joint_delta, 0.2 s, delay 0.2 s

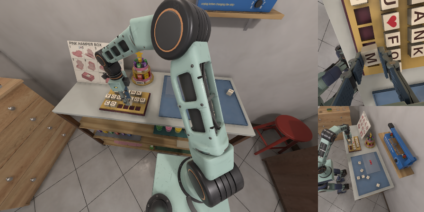R joints -29 38 30 88 -23 64 -28, 388 389 917, 0 -8 -100, 100 4 -1, 33. Torso joints 304. Base. Camera -7 144 1431, 59 7 -81, 12 -99 0

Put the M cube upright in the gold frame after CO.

R410587478361488547575494 B500500500
